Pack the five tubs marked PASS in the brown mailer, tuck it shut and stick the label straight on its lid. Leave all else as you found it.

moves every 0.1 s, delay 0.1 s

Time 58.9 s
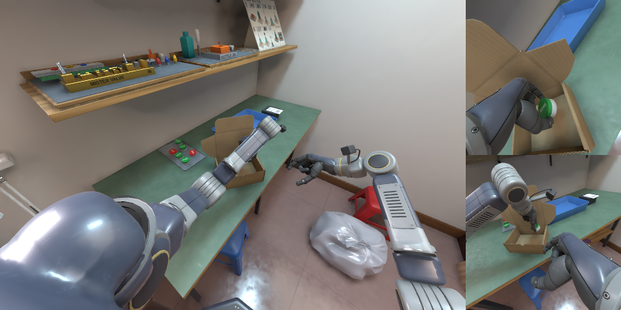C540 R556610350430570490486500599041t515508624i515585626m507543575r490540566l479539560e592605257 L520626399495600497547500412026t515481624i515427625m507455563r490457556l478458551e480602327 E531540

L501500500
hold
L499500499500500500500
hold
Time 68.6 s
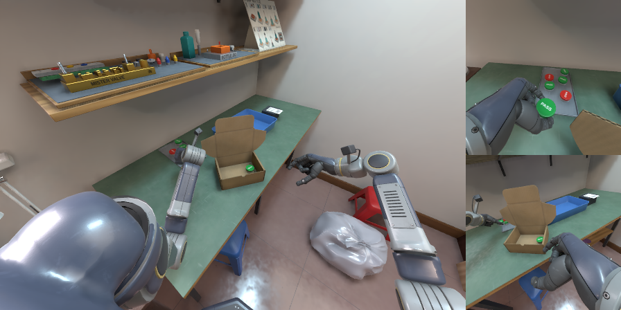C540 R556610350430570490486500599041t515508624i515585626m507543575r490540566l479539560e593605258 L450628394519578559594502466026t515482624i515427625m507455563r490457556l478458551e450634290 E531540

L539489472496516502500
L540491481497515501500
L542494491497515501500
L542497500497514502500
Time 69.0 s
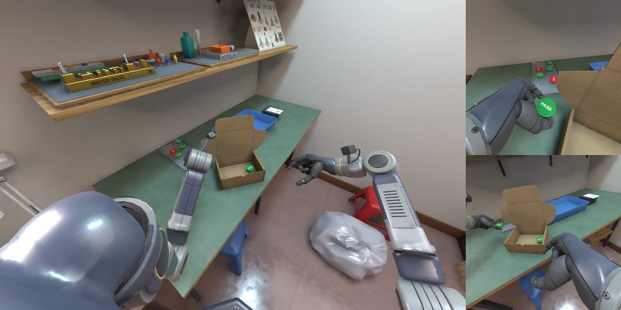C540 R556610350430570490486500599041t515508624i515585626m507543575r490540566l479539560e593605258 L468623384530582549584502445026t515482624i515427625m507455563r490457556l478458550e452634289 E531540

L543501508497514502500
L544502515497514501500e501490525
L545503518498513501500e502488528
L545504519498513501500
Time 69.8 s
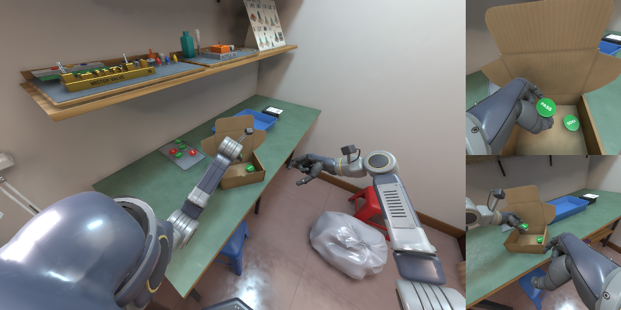C540 R556610350430570490486500599041t515508624i515585626m507543575r490540566l479539560e592605257 L506626396541587528556500417026t515482624i515427625m507455563r490457556l478458550e457625309 E531540

L502499500
hold
hold
hold
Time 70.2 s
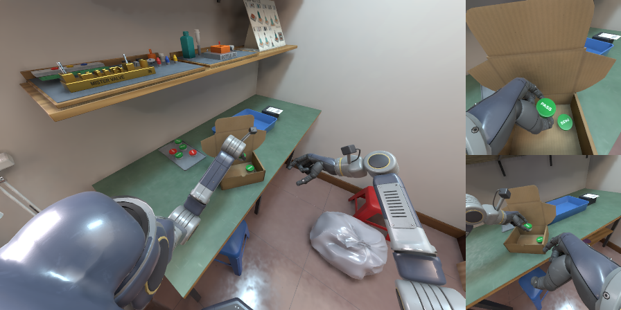C540 R556610350430570490486500599041t515508624i515585626m507543575r490540566l479539560e593605257 L507626397541587527555500416026t515482624i515427625m507455563r490457556l478458550e457625309 E531540

hold
hold
L498500499
hold
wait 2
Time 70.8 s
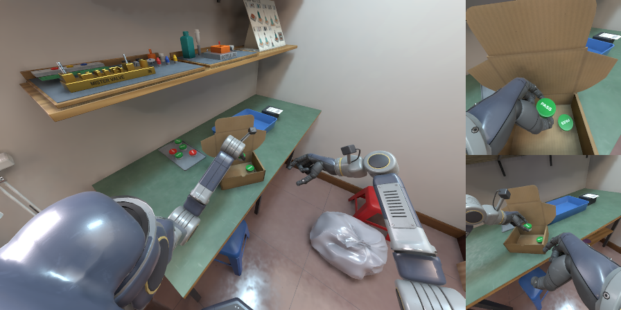C540 R556610350430570490486500599041t515508624i515585626m507543575r490540566l479539560e593605257 L507626397542587527555500416026t515482624i515427625m507455563r490457556l478458550e457625309 E531540

L500514499
L500530499
L499535499
L499534499500500500500
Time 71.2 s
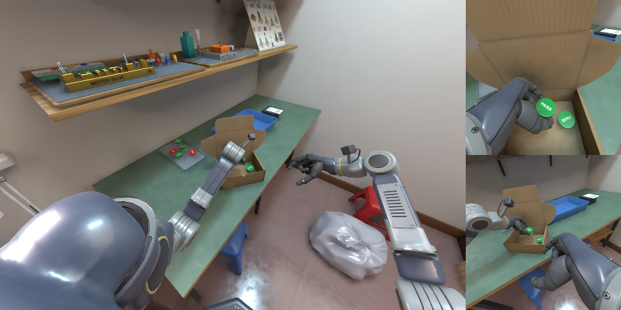C540 R556610350430570490486500599041t515508624i515585626m507543575r490540566l479539560e593605257 L506637397541587527555500416026t515482624i515427625m507455563r490457556l478458550e457628304 E531540

L499530499e496505489
L499526499
L500519499
L500513499t500488498i501512498
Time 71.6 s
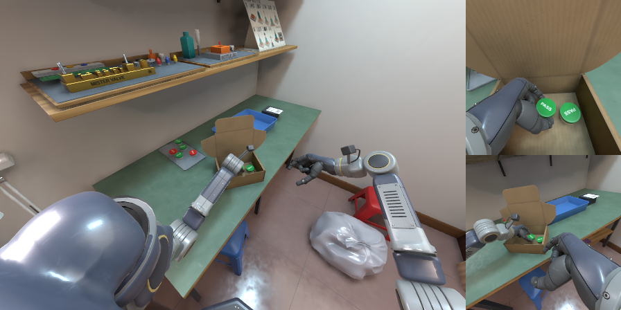C540 R556610350430570490486500599041t515508624i515585626m507543575r490540566l479539560e593605257 L506649397542587527555500416026t515482624i515427625m507455563r490457556l478458550e456631299 E531540

L500506498t500496500i500504500
Lt500501500i500499500
L500500499t500502500i500498500
Lt500503500i500497500
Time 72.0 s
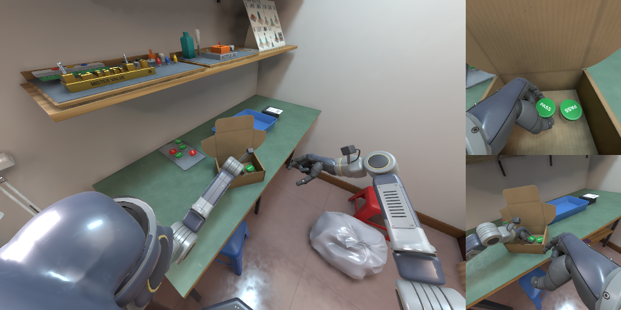C540 R556610350430570490486500599041t515508624i515585626m507543575r490540566l479539560e593605258 L506651397542587527555500416029t515484624i514425626m507455563r490457556l478458550e456631298 E531540

Lt500504500i500496500
Lt500505500i500495500m500501505r500502504l500501504
Lt500502500m500501506l500501503
Li501498500m500500506r500502507l501502506
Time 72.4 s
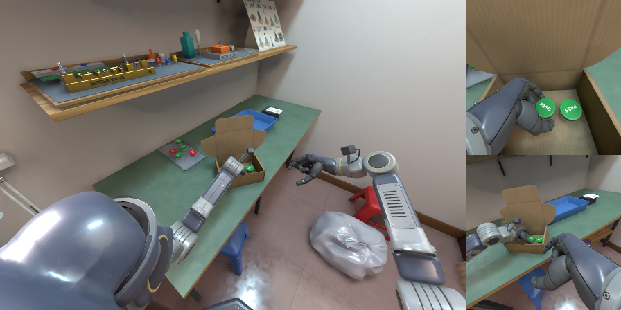C540 R556610350430570490486500599041t515508624i515585626m507543575r490540566l479539560e593605257 L506651397541587527555500416035t515488624i514420626m507456567r490459559l478459553e456631298 E531540

Lm500500506r500500504l500501503
Lm500500505r500500504
Lm500501504r500500502l500500502
Lr500500502
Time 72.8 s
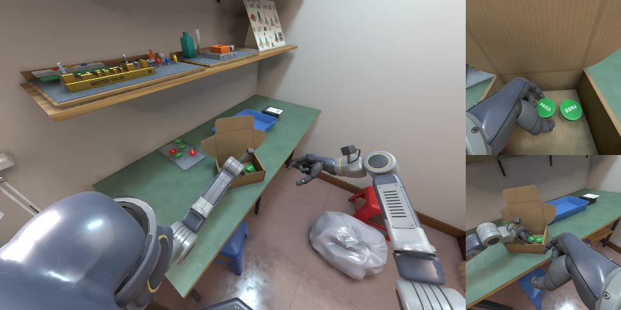C540 R556610350430570490486500599041t515508624i515585626m507543575r490540566l479539560e593605257 L506651397541587527555500416035t515487624i515420626m507456573r490459564l478460557e456631298 E531540

Lr500500502
Lm500500501l501500502
L500496499r500501501
L500480499r500501501
L500462499
L499456498
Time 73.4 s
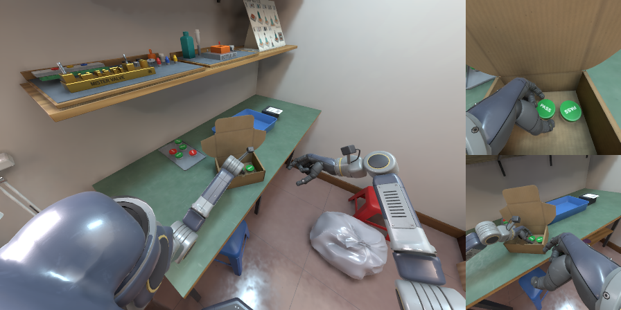C540 R556610350430570490486500599041t515508624i515585626m507543575r490540566l479539560e593605257 L506645397541587527555500416035t515487624i515420626m507457574r490460566l479460559e456629301 E531540

L496458497t501504500i500496500
L482469492499497501500i500495500e495495509
L467482486499493501500t500504500e490502496
L455493480499491501500
